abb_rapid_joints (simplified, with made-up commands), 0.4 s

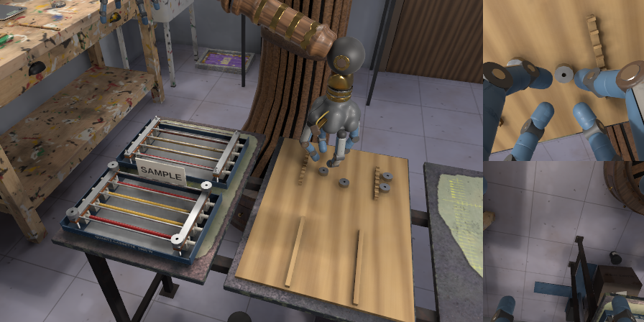R joints 84 65 -101 133 64 -100 -41, 462 -353 236, 0 0 -100, 0 100 0, 195, tips 0 -110 179, 109 0 179, 0 109 179, -109 0 179. L joints -9 74 121 115 -61 -70 35, 379 567 83, 0 0 -100, 87 -50 0, 40, tips 0 30 179, 30 0 179, 0 -29 179, -30 0 178. Torso joints 491. Camera 1049 1027 730, -48 -59 -65, -77 63 -1
T_ROB_R: MoveAbsJ [84.4,64.6,-100.8,132.9,64.1,-99.6,-41.2], v10, fine, tool0;
T_ROB_R: g_MoveTo 195.4;
T_ROB_R: Set_thumb [0.0,-109.6,178.9];
T_ROB_R: Set_index [109.4,0.0,179.0];
T_ROB_R: Set_middle [0.0,109.4,179.0];
T_ROB_R: Set_ring [-109.4,0.0,179.0];
T_ROB_L: MoveAbsJ [-8.9,74.5,121.4,114.6,-61.2,-70.1,34.8], v10, fine, tool0;
T_ROB_L: g_MoveTo 39.8;
T_ROB_L: Set_thumb [0.0,30.0,178.9];
T_ROB_L: Set_index [30.0,0.0,178.6];
T_ROB_L: Set_middle [0.2,-29.5,178.9];
T_ROB_L: Set_ring [-29.6,0.1,178.5];
Set_torso [490.8];

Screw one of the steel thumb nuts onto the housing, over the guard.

T_ROB_L: MoveAbsJ [-9.1,73.8,122.4,114.0,-59.8,-69.1,35.7], v30, fine, tool0;
T_ROB_L: g_MoveTo 40.1;
T_ROB_L: Set_thumb [0.0,30.2,178.9];
T_ROB_L: Set_index [30.2,0.0,178.6];
T_ROB_L: Set_middle [0.2,-30.2,178.7];
T_ROB_L: Set_ring [-30.0,0.2,178.6];
